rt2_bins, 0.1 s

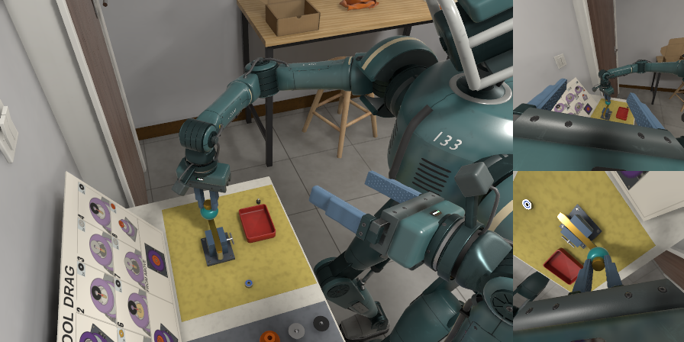R 512 -180 104, 0 0 -100, 86 -51 0, 22. L 368 173 461, 42 -90 -11, -86 -35 -38, 110. Base. Camera 577 486 841, -19 -69 -69, -96 29 -2

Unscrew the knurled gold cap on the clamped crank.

0 128 128 128 128 128 170 255 128 128 128 128 128 128 0 128 128 128
